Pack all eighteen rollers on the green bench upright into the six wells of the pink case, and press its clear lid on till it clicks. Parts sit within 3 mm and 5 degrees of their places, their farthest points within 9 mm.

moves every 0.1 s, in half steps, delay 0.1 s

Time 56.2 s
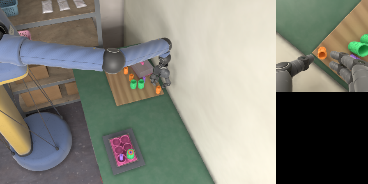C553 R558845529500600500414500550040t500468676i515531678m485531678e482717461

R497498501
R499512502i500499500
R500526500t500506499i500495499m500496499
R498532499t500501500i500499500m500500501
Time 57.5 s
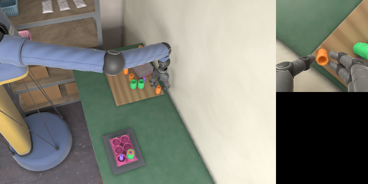C553 R558854529500600500414500551034t500472677i515528678m485528678e481723464

Rt500505500i500494500m500496500
Rt500505500i500494500m500496500
Rt500502500i500498500m500496500
Rt500499500i500500499m500496500
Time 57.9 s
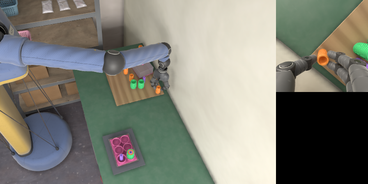C553 R558854529500600500414500551024t500476677i515523679m485523678e481723464

Ri500500499m500495500
Rt500506498i500495498m500498499
Rt500515495i500489497m500493497
Rt500515495i500489497
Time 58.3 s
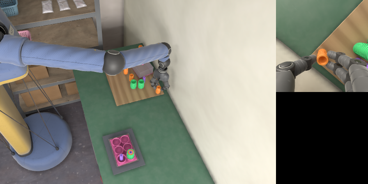C553 R558854529500600500414500551022t500477676i515522678m485521678e481723464

R496494500t500515495i500488497m500490497
R492480493i500487496
R488466481t500515494m500489496
R477462453i500486495e495476446
